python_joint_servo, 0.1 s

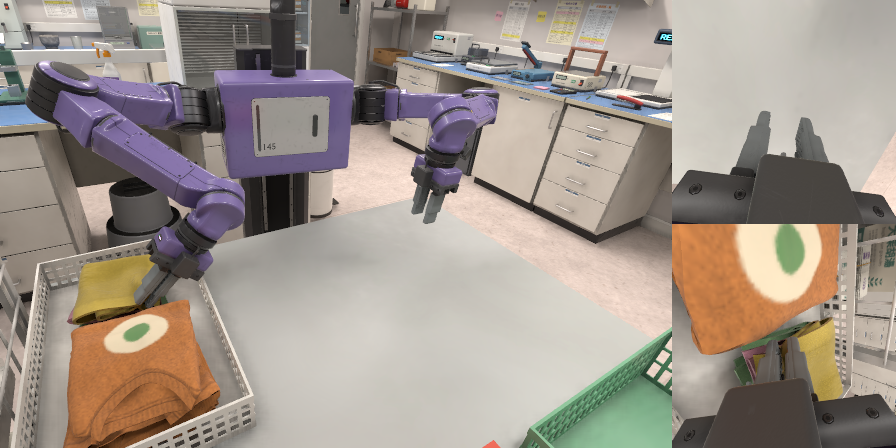R joints 120 47 45 113 -68 -119 92, 484 -357 851, 12 -69 -71, 12 -70 70, 9. L joints 99 59 90 113 -39 -116 12, 449 217 916, -7 -6 -100, -98 -16 8, 30. Torso joints 646. Base. Camera 1072 -246 1319, -80 32 -51, 35 94 5
right.servo_j([2.087, 0.820, 0.788, 1.976, -1.191, -2.086, 1.610])
right.gripper.move(0.009)
left.servo_j([1.731, 1.036, 1.567, 1.965, -0.677, -2.025, 0.211])
left.gripper.move(0.030)
torso.move(0.646)
base.move(0.000, 0.000, 0.000)

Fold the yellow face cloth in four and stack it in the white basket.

right.servo_j([2.081, 0.812, 0.786, 1.976, -1.194, -2.080, 1.616])
right.gripper.move(0.005)
